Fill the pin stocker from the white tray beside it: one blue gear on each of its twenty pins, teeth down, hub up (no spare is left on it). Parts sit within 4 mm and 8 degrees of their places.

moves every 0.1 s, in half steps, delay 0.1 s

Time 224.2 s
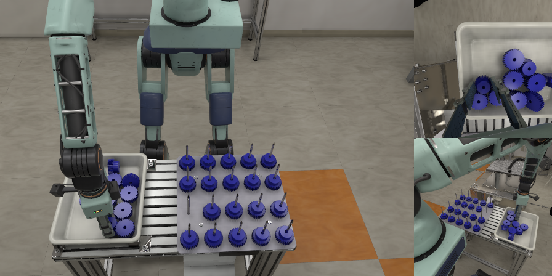C550 R443709350498600502470498595043e444573407

R500498502500500500481
hold
R500500500
hold
hold
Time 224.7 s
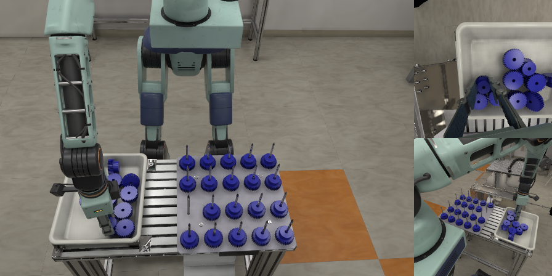C550 R443709350498600502470498595034e444573407

hold
hold
hold
R490500499
R482496499
R486472500
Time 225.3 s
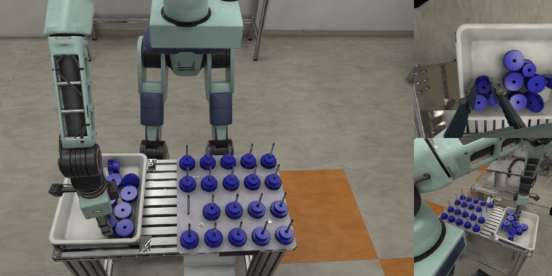C550 R441709350498600502470498595033e443573407

R498444500
R512414502500496500500e502436524
R527400506500492500500e504426530
R554404510500484500500
R581422516502478498500
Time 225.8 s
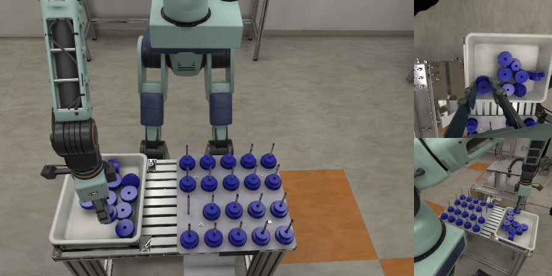C550 R445689351498600500466499594033e443560412

R600442518502472498500
R608454520502470498500
R610470522502468498500e538468500
R612480522502468498500e538478494
R614492522502468498500e543484490
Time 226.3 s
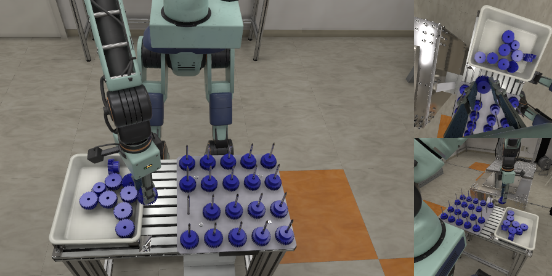C550 R477675357499600501439499579033e456543415

R606504521500470498500e542494484
R581520516500476498500e532508481
R552532511500484498500e523518478
R523528505e510516484
R506514501500498500500e501508492
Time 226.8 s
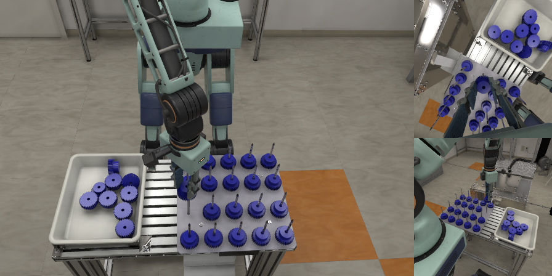C550 R495680361500600501425500566033e464545411

hold
R500500500
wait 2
R502510500500500502500
R502520500501500504500
R502532500501500504500
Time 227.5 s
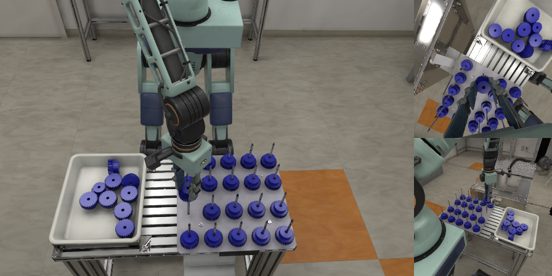C550 R496682361499600501425499566033e466546409

R500542500
R498560500
R498576500
R500580500e512554470
R500572500e512550474
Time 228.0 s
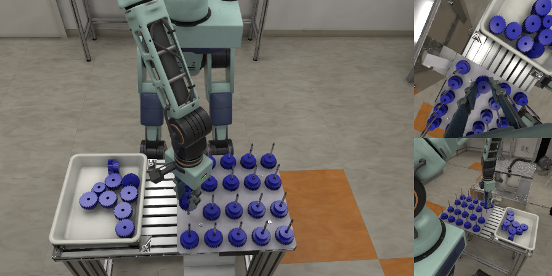C550 R495698361498600501425497566033e469558401

R500550500e510536482
R500530500498500500510e507518491
R500514500e505510495
Re502504498
hold
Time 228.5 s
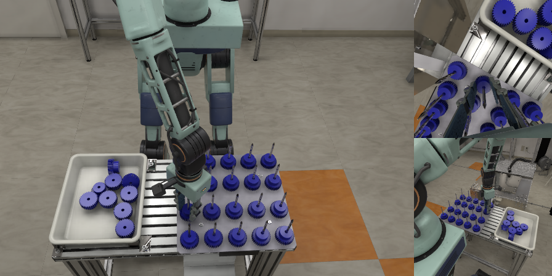C550 R496709361497600501425498566043e471564399

hold
hold
R500470500
R500436500500500500540
R500404500500500500540
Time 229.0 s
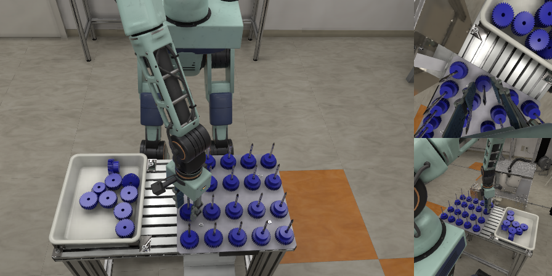C550 R495702361497600500425498566044e470558401

R498390502500500500540e478426546
R488394512502500498540e467430553
R471412524502500498534e462440556
R453434539502500498500e456446559
R437450554501500496500e455450563
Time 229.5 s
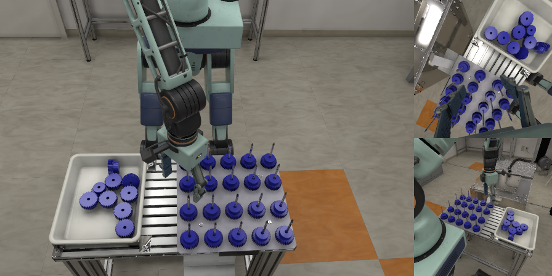C550 R490676366499600500425499566100e462539416

R422460564e454452569
R417462569e456456573
R433468556
R453478539
R477490520
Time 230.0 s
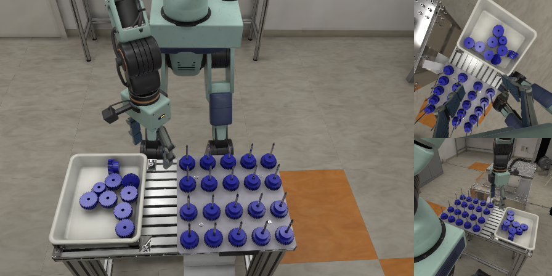C550 R471667381500600499425501566100e452528433

hold
hold
hold
hold
hold
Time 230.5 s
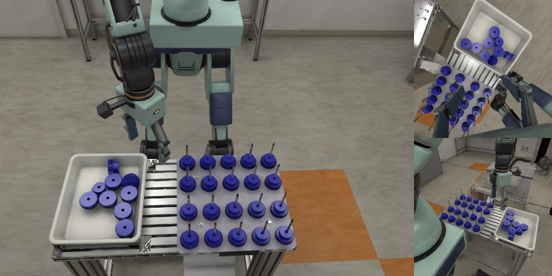C550 R470666382500600500425500566100e452528434

hold
hold
hold
hold
hold
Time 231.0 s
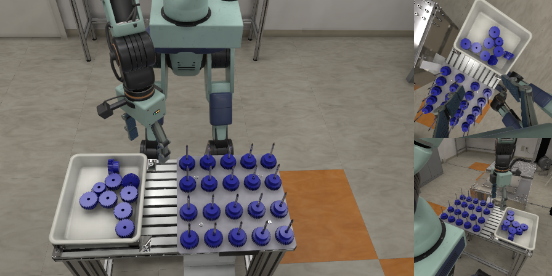C550 R470666382500600500425500566100e452528434

hold
hold
hold
hold
hold
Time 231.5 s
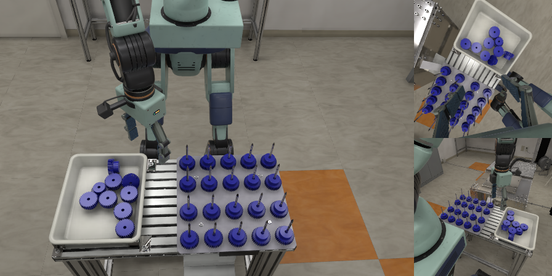C550 R470666382500600500425500566100e452528434

done
